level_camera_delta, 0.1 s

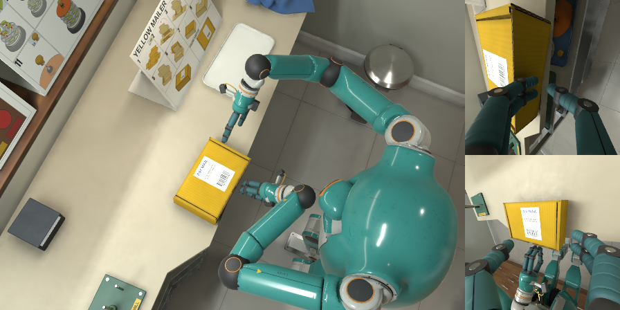R 116 1375 573, -24 86 -45, 40 51 76, 92, tips 0 -55 146, 12 54 147, -12 54 147. L 180 1519 412, -62 75 25, 69 67 -28, 13, tips 0 15 146, 12 -15 147, -12 -15 146. Base. Camera 2390, 8 94 33, 100 -9 0

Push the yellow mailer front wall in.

R502498503500500500501t500500500i500501500m500501500 L498511502502500505499t500499500i500499501m500500500 B500500500
